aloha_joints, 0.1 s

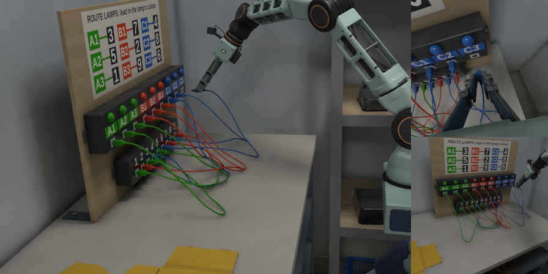R joints 12 34 -30 70 47 56 -56, 689 -279 216, 61 3 -79, 5 -100 0, 14. Torso joints 256. Base. Camera 145 1249 570, 32 -89 -32, -95 -31 -7
[0.213, 0.592, -0.531, 1.217, 0.827, 0.969, -0.978, 0.10, 0.256, 0.000, 0.000, 0.000]

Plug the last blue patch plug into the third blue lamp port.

[0.221, 0.642, -0.522, 1.133, 0.830, 0.986, -0.941, 0.00, 0.256, 0.000, 0.000, 0.000]
